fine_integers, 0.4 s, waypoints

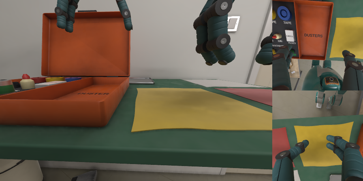R 349 -97 1001, 1 0 -100, -17 99 0, 46, tips 0 -32 146, 12 31 146, -12 31 146. L 409 158 1081, 0 1 -100, 17 -99 -1, 126, tips 0 75 145, 12 -74 147, -12 -74 147. Base. Head 12 14. Camera 190 19 981, 95 19 -25, 20 -98 0
34858,-9707,100111,-2600,31257,-31,4560,0,-3200,14559,1152,3061,14613,-1151,3078,14645,40926,15792,108133,-31213,-2683,15,12610,0,7514,14544,1151,-7407,14654,-1152,-7407,14654,0,0,0,2021,2483

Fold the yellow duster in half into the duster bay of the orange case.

34809,-9596,100051,-2624,31244,-49,4708,0,-3253,14564,1152,3094,14618,-1151,3178,14645,41220,15351,107940,-31216,-2685,12,11078,0,6314,14544,1152,-6207,14654,-1151,-6207,14654,-2,13,3,2017,2484
